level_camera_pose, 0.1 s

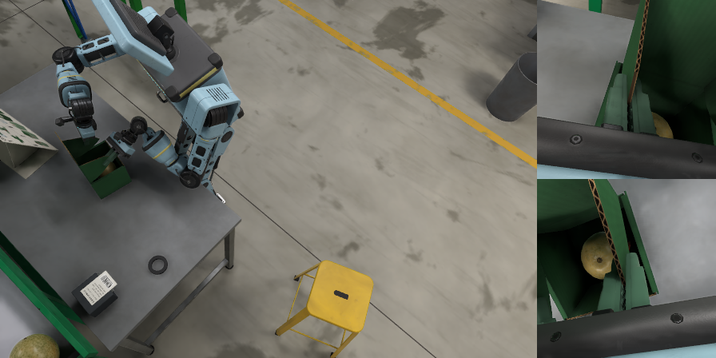R -644 1421 890, -22 97 -13, -54 0 84, 2. L -552 1437 805, -64 42 -65, -71 0 70, 2. Base. Camera 1647, 8 88 47, 100 -9 0
R339855472478597487446500584002 L362859451436542435429500570002 B500500500

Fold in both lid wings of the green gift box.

R341858473469593480447500585000 L363863453434532432428499570000
